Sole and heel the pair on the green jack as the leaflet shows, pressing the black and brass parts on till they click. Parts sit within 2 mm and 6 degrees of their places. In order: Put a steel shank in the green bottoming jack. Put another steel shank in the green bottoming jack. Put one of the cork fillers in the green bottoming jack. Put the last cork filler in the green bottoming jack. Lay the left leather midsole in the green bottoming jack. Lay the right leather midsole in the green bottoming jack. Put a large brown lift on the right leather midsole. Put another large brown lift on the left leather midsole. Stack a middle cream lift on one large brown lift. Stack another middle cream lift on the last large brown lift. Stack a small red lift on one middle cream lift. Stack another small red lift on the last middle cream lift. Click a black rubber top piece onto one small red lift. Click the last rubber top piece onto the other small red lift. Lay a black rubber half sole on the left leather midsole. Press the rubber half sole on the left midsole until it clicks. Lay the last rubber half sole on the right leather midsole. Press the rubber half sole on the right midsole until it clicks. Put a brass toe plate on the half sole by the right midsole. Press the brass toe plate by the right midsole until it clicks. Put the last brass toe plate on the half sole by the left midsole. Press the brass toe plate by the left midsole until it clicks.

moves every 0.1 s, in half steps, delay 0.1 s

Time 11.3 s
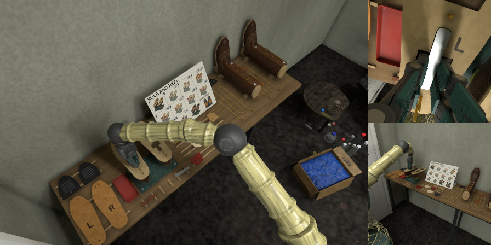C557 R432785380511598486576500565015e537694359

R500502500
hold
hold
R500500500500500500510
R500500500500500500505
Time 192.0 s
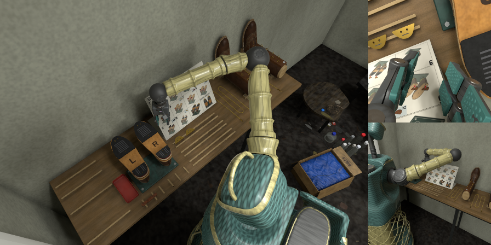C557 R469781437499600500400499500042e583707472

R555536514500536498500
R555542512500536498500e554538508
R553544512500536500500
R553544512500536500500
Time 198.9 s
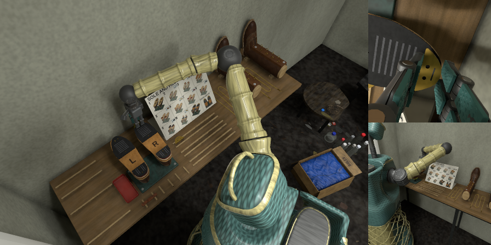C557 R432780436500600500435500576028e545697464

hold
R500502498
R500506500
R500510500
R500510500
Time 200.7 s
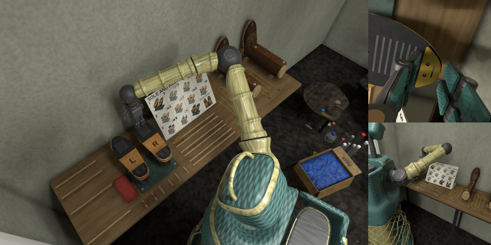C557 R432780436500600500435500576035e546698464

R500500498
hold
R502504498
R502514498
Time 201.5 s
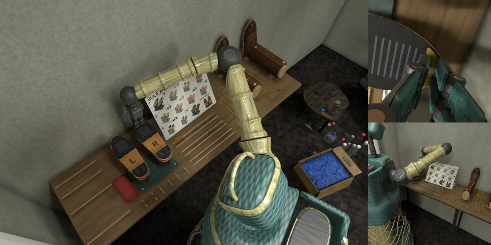C557 R432782435500600500435500576012e545698464

R498540500
R498538500
R498522500e500514506
R498508498e504508504
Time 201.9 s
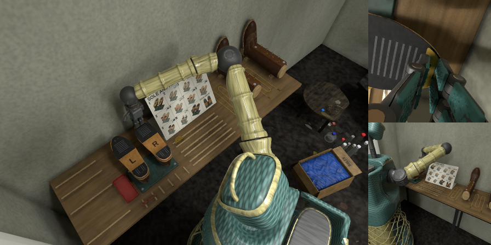C557 R432782435500600501435500576012e545698464

R498504498
hold
R500504500
hold
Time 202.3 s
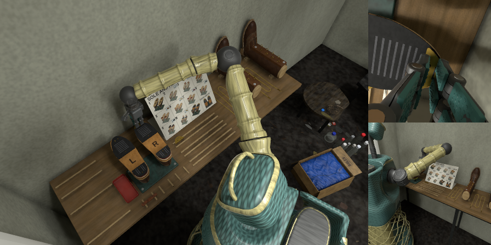C557 R432782435501600500435500576012e545699464

R500502500
R500488500
R504470500500500500530
R528454495
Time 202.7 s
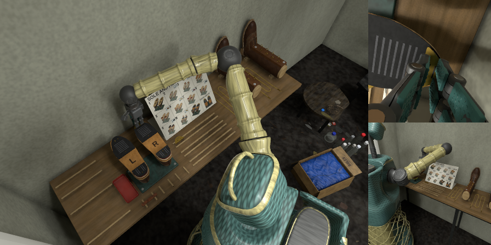C557 R432779436500600500435500576017e546697464

R556452492e560490509
R586470492e583504519
R602496496
R606520500
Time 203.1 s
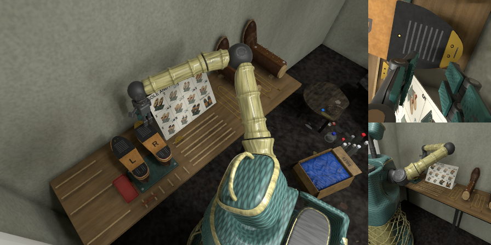C557 R449773434500600500435500576042e563697467

R602536500e595534522
R592556498e581544521
R584574498e571550519
R574584495e561552517
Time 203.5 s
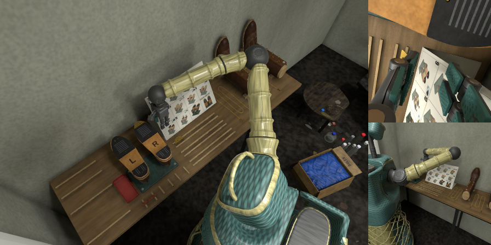C557 R467782434499600500435500576042e577703470

R568586489
R560590487
R552588490
R536578492e518540509
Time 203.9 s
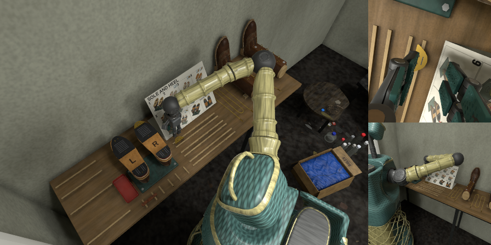C557 R482803432500600500435500576042e590715474

R522566495
R510548498
R502530498
R498512498
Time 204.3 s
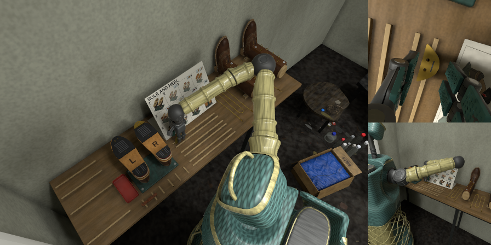C557 R485814432500600500435500576042e591720475

hold
hold
hold
R500512498500500500492
R502524498
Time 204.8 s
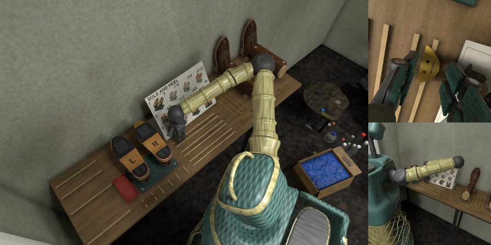C557 R485816432500600500435500576042e590720475

R502524500
R500516500
hold
R498502498
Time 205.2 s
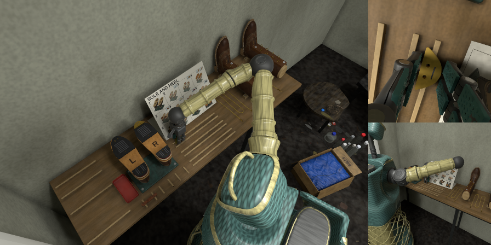C557 R485820432500600500435500576034e589721476

R500500498500500500486
R500500500
R500500500
hold
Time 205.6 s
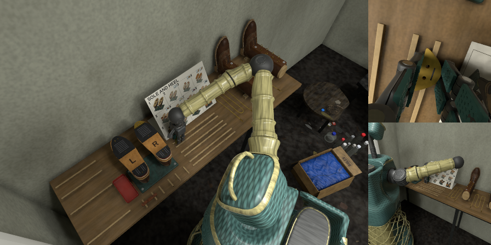C557 R485820432500600500435500576028e589721476

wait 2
R500486498
R498468498e508496498
R490442498e508484496
R482422497e502474494
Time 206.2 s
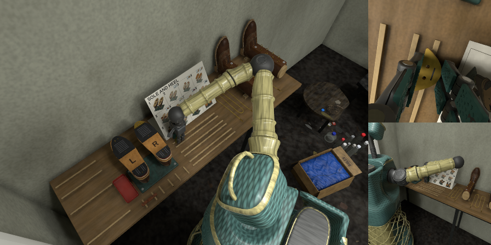C557 R485815432500600500435500576028e590719475

R468408493e484460491
R458404492e474452489
R452402492500500500500e467450487
R450402492e463450486
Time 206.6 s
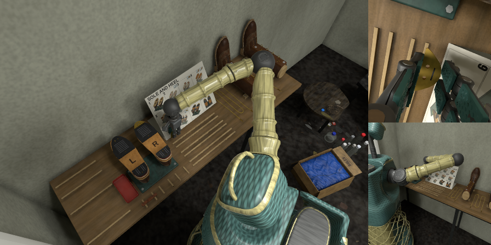C557 R479798431500600500435500576028e587713473

R442408490e453448484
R431420487e441448480
R415444480e419452479
R403466474e403458478
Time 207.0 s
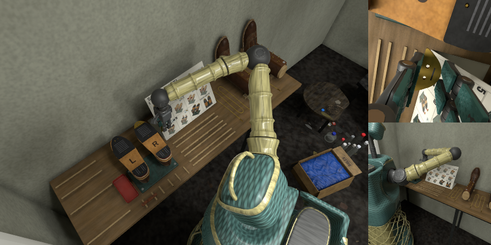C557 R464777429500600500435500576028e572699469

R397486470e395468476
R395496470e393478474
R395500470e395484470
R393498470e397488468
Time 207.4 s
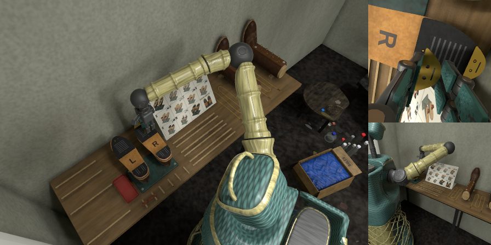C557 R442774423501600500435501576028e549693463

R393498470e398492466
R393496470e400496462
R397498470e406500460
R405502474e412506462
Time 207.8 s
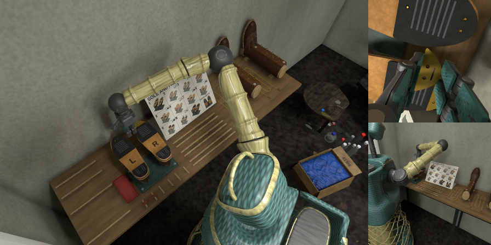C557 R419773416501600500435501576028e527692454

R425518481
R449532488
R476536495
R492526498
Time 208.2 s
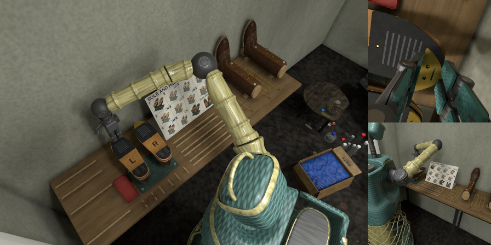C557 R405777412501600500435500576028e515694449

R500514500
hold
hold
hold
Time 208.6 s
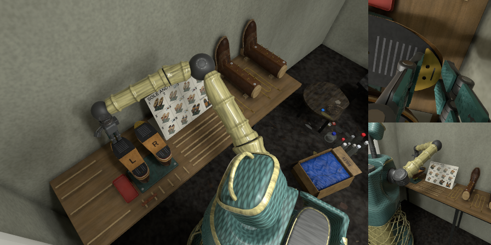C557 R404780413500600500435500576028e515695450

R500504500
R500508502
R500508500
R500508500
R502506500
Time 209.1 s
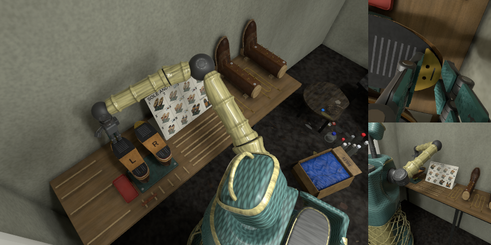C557 R404781413500600500435500576028e514696450

R500506500
hold
hold
R500502500500500500510
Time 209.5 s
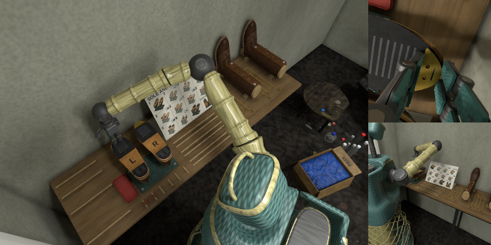C557 R404782413500600500435500576028e514696450

R500500500500500500507
hold
hold
R500498498
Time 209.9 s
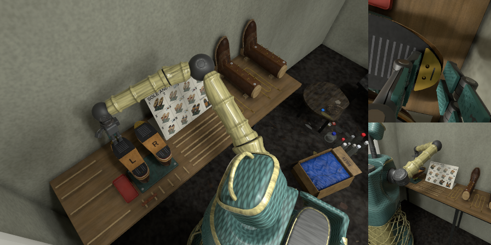C557 R404782413500600500435500576035e514696450

Re502506504
R500496498
R500488500
R500480500
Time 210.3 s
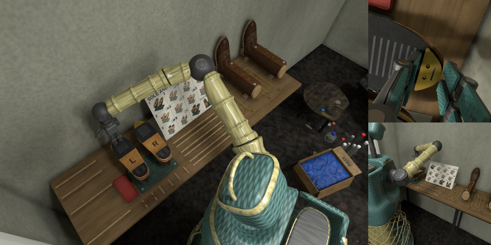C557 R404781413500600500435500576035e515696450

hold
R500498498500500500477
hold
R502500498
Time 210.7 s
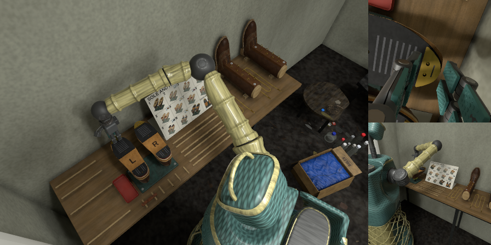C557 R404780413500600500435500576035e515695450

R502504498
R502512498
R500524500
R500528500
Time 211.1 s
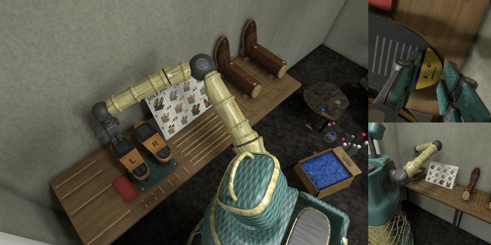C557 R404782413500600500435500576029e515696450

R500534500e494518506
R498540500e494522508
R498542502
R498538502
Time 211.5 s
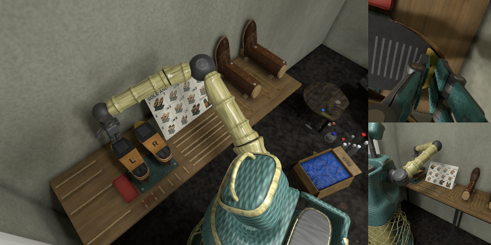C557 R405782412500600501435499576011e514696450

R498524500
R498508500
R498504500
hold
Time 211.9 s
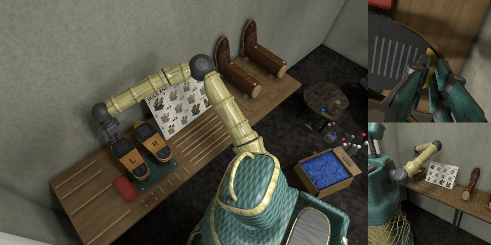C557 R405782412501600500435500576012e514696450

R500504500
hold
R498502500
R500486500
R500466498500500500540
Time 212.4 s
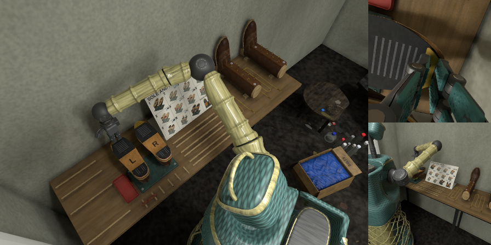C557 R405782413500600500435500576012e515695450

R506438492500500500540e514478495
R513420483500500500540e520472495
R527416469500500502532e528462493
R538424454e532456491
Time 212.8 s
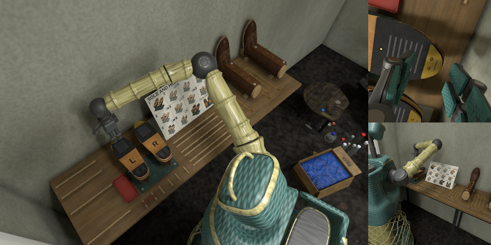C557 R406768410500600500435500576061e519689449

R540440450e526462491
R534456457e520472493
R525474469
R515484481
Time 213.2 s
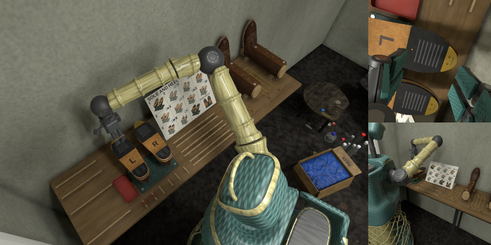C557 R414756401499600500435499576070e524682447

R508490492
hold
hold
hold
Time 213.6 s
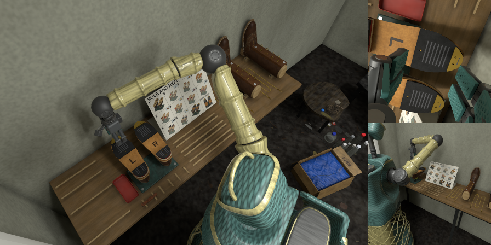C557 R416754399499600500435500576070e525681447

hold
hold
hold
hold
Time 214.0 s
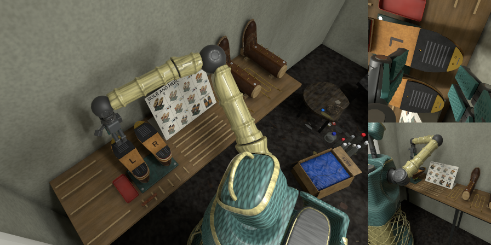C557 R416754399499600500435500576070e525681447

hold
hold
hold
hold
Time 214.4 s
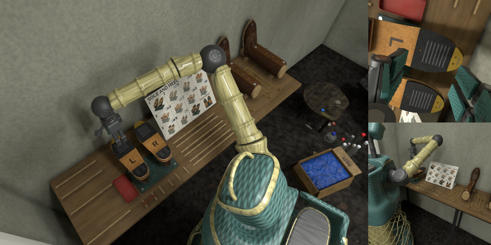C557 R416754399500600500435500576070e525682447

done
